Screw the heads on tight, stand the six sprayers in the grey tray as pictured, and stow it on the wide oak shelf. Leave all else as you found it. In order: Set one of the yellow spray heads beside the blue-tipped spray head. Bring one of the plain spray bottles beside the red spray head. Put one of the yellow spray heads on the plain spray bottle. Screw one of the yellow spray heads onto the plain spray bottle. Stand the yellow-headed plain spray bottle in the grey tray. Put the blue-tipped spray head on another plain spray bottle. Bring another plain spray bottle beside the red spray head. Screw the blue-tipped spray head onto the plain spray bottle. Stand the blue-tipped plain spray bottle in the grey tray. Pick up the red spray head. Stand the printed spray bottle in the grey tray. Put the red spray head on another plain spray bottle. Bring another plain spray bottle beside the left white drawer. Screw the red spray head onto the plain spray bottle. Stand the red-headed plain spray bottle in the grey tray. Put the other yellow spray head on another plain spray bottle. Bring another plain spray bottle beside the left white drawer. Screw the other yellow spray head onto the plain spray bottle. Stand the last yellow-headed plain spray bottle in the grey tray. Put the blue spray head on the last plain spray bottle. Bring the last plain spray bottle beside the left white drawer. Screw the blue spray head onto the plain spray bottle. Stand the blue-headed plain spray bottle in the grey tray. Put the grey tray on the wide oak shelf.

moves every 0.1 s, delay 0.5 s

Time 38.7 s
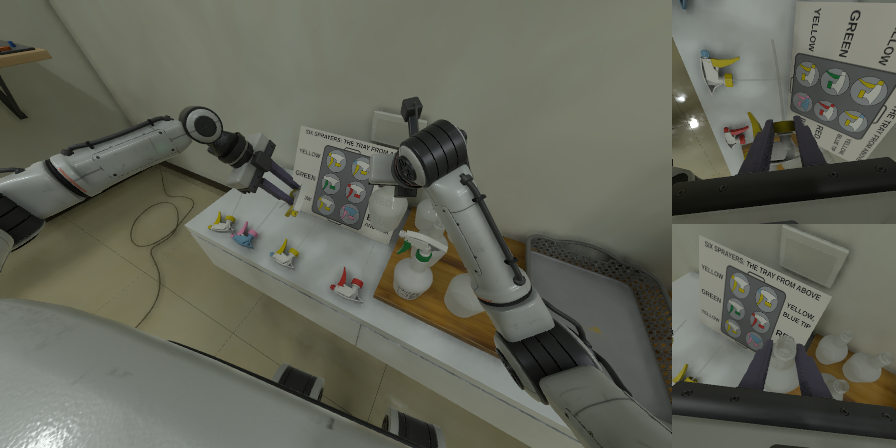C547 R530591359505571571600499493037e565588264 L478599366562578513524466591032e390555301

R482529498500495501500 L508485495492504494500
R489526499500497500500e500505495 L505491497495503497500
R495521500500498500500 L504494498497502498500
R499516500 L503494498497501498500
R500510499 L502496499497501498500
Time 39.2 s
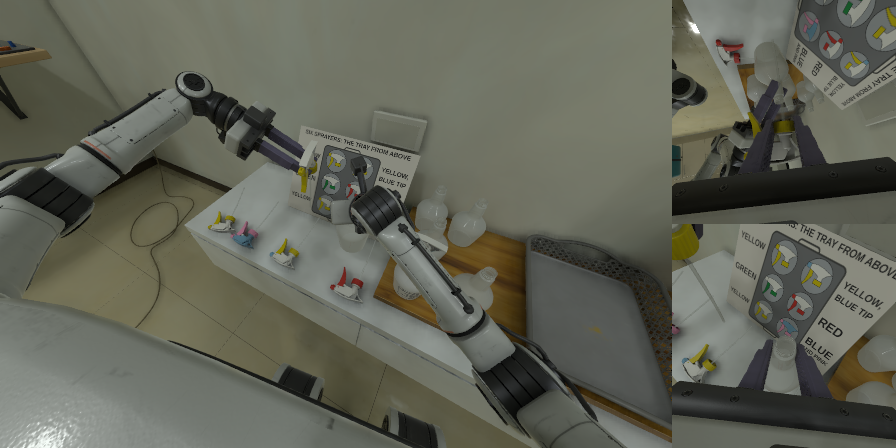C547 R510616359492571570599500511037e561596258 L490575361585549478529494596032e402556310

hold
L501500499
R500501500 L500500500
hold
R500501500500500499540
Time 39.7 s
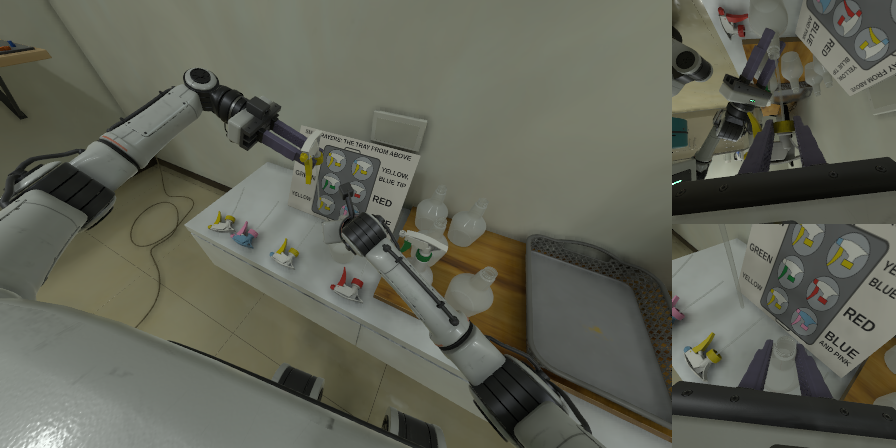C547 R506626359490570570599500514037e560598256 L492571360586543471532499595032e405556312

R500501500500500500540
R501501500500500500540
R500501500500500500540
R500500500500500500540
R500500500500500500537
